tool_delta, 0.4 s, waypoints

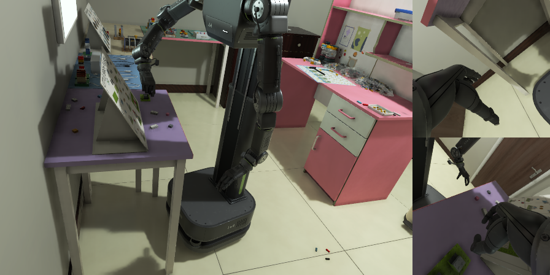R -199 553 1256, 0 100 0, 49 0 -87, 16, tips 14 19 91, 14 59 91, 5 37 62, -8 34 55, -18 33 50. L 206 821 963, -14 97 -19, 88 21 43, 81, tips 13 10 103, 18 -89 104, 3 -90 105, -11 -90 102, -24 -88 86. Base. Camera 1361, 7 51 86, 99 -13 0

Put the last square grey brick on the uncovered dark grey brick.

R497669503500500446501t500500500i500500500m500500500l500500500 L500500500500500500500 B500500500
